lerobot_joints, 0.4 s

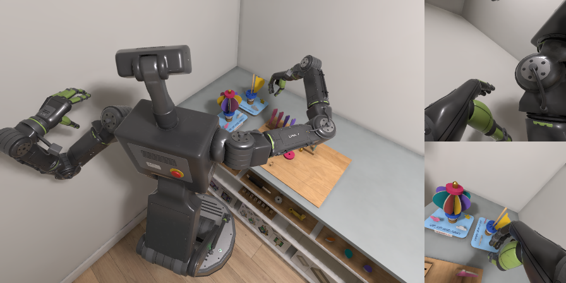R joints 74 52 -57 75 103 -79 -30, 544 -273 182, -13 12 -98, 60 80 2, 12, tips 15 33 124, 24 59 125, 6 60 125, -10 40 66, -21 39 59. L joints 139 138 -10 130 148 -110 7, 10 343 373, 69 14 -71, -73 17 -66, 96, tips 15 12 123, 21 -106 124, 4 -106 125, -13 -107 122, -28 -104 102. Torso joints 439. Base. Camera -345 -292 879, 57 23 -79, 33 -94 -4
{"right_j1.pos": 73.9, "right_j2.pos": 52.0, "right_j3.pos": -57.0, "right_j4.pos": 75.2, "right_j5.pos": 103.4, "right_j6.pos": -79.0, "right_j7.pos": -30.1, "right_grip.pos": 12, "right_thumb_x.pos": 14.7, "right_thumb_y.pos": 33.3, "right_thumb_z.pos": 124.3, "right_index_x.pos": 23.9, "right_index_y.pos": 59.5, "right_index_z.pos": 125.2, "right_middle_x.pos": 5.9, "right_middle_y.pos": 60.2, "right_middle_z.pos": 125.3, "right_ring_x.pos": -9.6, "right_ring_y.pos": 40.0, "right_ring_z.pos": 65.6, "right_little_x.pos": -21.4, "right_little_y.pos": 39.1, "right_little_z.pos": 59.4, "left_j1.pos": 138.6, "left_j2.pos": 138.2, "left_j3.pos": -10.3, "left_j4.pos": 130.4, "left_j5.pos": 147.8, "left_j6.pos": -109.9, "left_j7.pos": 7.4, "left_grip.pos": 100, "left_thumb_x.pos": 15.0, "left_thumb_y.pos": 12.0, "left_thumb_z.pos": 123.1, "left_index_x.pos": 21.1, "left_index_y.pos": -105.7, "left_index_z.pos": 124.2, "left_middle_x.pos": 4.0, "left_middle_y.pos": -106.2, "left_middle_z.pos": 125.3, "left_ring_x.pos": -12.5, "left_ring_y.pos": -106.9, "left_ring_z.pos": 121.5, "left_little_x.pos": -28.1, "left_little_y.pos": -104.4, "left_little_z.pos": 102.2, "t1.pos": 439.2, "forward.pos": 0.0, "left.pos": 0.0, "turn_left.pos": 0.0}

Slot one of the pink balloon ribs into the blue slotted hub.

{"right_j1.pos": 69.1, "right_j2.pos": 55.3, "right_j3.pos": -57.7, "right_j4.pos": 73.9, "right_j5.pos": 109.4, "right_j6.pos": -83.5, "right_j7.pos": -46.2, "right_grip.pos": 12, "right_thumb_x.pos": 14.7, "right_thumb_y.pos": 32.9, "right_thumb_z.pos": 124.2, "right_index_x.pos": 23.9, "right_index_y.pos": 59.4, "right_index_z.pos": 125.2, "right_middle_x.pos": 5.9, "right_middle_y.pos": 60.2, "right_middle_z.pos": 125.3, "right_ring_x.pos": -9.6, "right_ring_y.pos": 40.0, "right_ring_z.pos": 65.6, "right_little_x.pos": -21.2, "right_little_y.pos": 39.1, "right_little_z.pos": 59.5, "left_j1.pos": 138.4, "left_j2.pos": 138.2, "left_j3.pos": -10.2, "left_j4.pos": 130.4, "left_j5.pos": 147.7, "left_j6.pos": -109.8, "left_j7.pos": 7.4, "left_grip.pos": 100, "left_thumb_x.pos": 15.0, "left_thumb_y.pos": 12.0, "left_thumb_z.pos": 123.1, "left_index_x.pos": 21.1, "left_index_y.pos": -105.7, "left_index_z.pos": 124.2, "left_middle_x.pos": 4.0, "left_middle_y.pos": -106.2, "left_middle_z.pos": 125.3, "left_ring_x.pos": -12.6, "left_ring_y.pos": -106.9, "left_ring_z.pos": 121.5, "left_little_x.pos": -28.2, "left_little_y.pos": -104.4, "left_little_z.pos": 102.2, "t1.pos": 438.7, "forward.pos": 0.0, "left.pos": 0.0, "turn_left.pos": 0.0}
